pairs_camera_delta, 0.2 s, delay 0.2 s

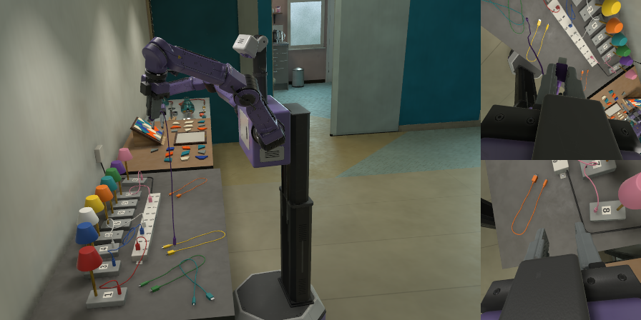R -455 -186 2324, 9 94 -32, -99 10 0, 40. L -290 -155 1402, -18 83 53, -68 -49 54, 16. Base. Camera 1757, -4 -93 -36

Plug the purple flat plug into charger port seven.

R: position x=+0 y=+0 z=+0 | L: position x=+0 y=+0 z=+0 grip=-16
